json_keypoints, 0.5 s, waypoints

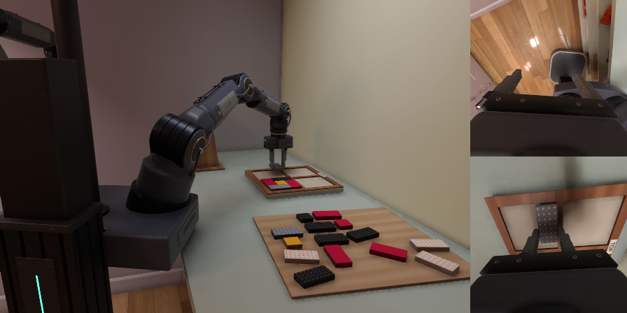R 625 -446 61, 0 0 -100, 37 -93 0, 38. L 341 286 314, 0 0 -100, 0 -100 0, 110. Base. Camera -722 -454 436, 96 13 -25, 14 -99 -1
{"right": {"points": [625.5, -446.7, 181.4, 614.7, -419.3, 61.5, 636.2, -473.5, 61.4]}, "left": {"points": [341.2, 286.5, 433.6, 341.0, 221.5, 313.6, 341.0, 351.5, 313.5]}, "base": [0.0, 0.0, 0.000]}

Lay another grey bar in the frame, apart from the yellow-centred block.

{"right": {"points": [624.3, -445.5, 170.7, 614.6, -421.0, 50.7, 633.9, -469.6, 50.6]}, "left": {"points": [341.2, 286.6, 433.5, 341.0, 221.5, 313.6, 341.0, 351.5, 313.5]}}
